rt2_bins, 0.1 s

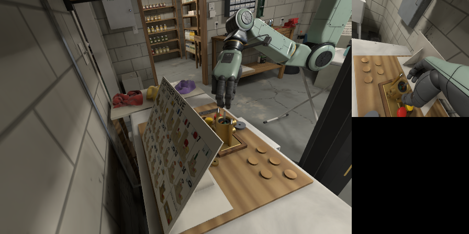R 451 223 192, 1 2 -100, 38 92 2, 47, tips 20 23 149, 30 89 150, 8 89 150, -13 48 80. Base. Camera 499 752 476, 24 -80 -55, -97 -20 -13

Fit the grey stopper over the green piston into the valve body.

0 120 114 123 128 128 139 125 128 127 128 128 129 128 128 129 128 128 128 128 128 128 128
